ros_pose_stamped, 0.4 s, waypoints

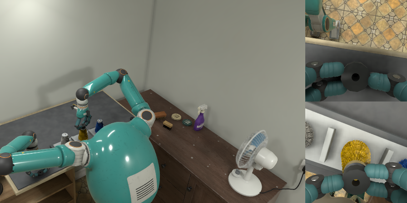R 318 32 148, 0 0 -100, 39 -92 0, 22, tips 0 -22 129, 12 17 131, -12 17 131. L 240 350 12, -30 -4 -95, -10 100 -1, 23, tips 0 21 129, 12 -21 130, -12 -17 130. Base. Camera -915 769 1323, 57 -61 -56, -67 -73 11
right_pose: {position: {x: 0.3184, y: 0.0324, z: 0.1475}, orientation: {x: 0.980, y: 0.199, z: 0.001, w: 0.001}}
right_gripper: {position: 0.0217}
right_thumb: {thumb_x: 0.0000, thumb_y: -0.0216, thumb_z: 0.1285}
right_index: {index_x: 0.0115, index_y: 0.0172, index_z: 0.1305}
right_middle: {middle_x: -0.0115, middle_y: 0.0173, middle_z: 0.1306}
left_pose: {position: {x: 0.2397, y: 0.3501, z: 0.0123}, orientation: {x: 0.049, y: -0.987, z: 0.010, w: 0.153}}
left_gripper: {position: 0.0231}
left_thumb: {thumb_x: 0.0000, thumb_y: 0.0210, thumb_z: 0.1291}
left_index: {index_x: 0.0115, index_y: -0.0211, index_z: 0.1304}
left_middle: {middle_x: -0.0115, middle_y: -0.0172, middle_z: 0.1298}
base: {forward: 0.0000, left: 0.0000, turn_left: 0.000}

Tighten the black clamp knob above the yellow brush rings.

right_pose: {position: {x: 0.3184, y: 0.0323, z: 0.1467}, orientation: {x: 0.963, y: -0.270, z: 0.003, w: 0.003}}
right_gripper: {position: 0.0070}
right_thumb: {thumb_x: 0.0000, thumb_y: -0.0158, thumb_z: 0.1264}
right_index: {index_x: 0.0115, index_y: 0.0119, index_z: 0.1272}
right_middle: {middle_x: -0.0115, middle_y: 0.0100, middle_z: 0.1275}
left_pose: {position: {x: 0.2394, y: 0.3500, z: 0.0110}, orientation: {x: 0.049, y: -0.987, z: 0.010, w: 0.154}}
left_gripper: {position: 0.0078}
left_thumb: {thumb_x: 0.0000, thumb_y: 0.0173, thumb_z: 0.1276}
left_index: {index_x: 0.0115, index_y: -0.0150, index_z: 0.1282}
left_middle: {middle_x: -0.0115, middle_y: -0.0170, middle_z: 0.1302}
base: {forward: 0.0000, left: 0.0002, turn_left: 0.000}
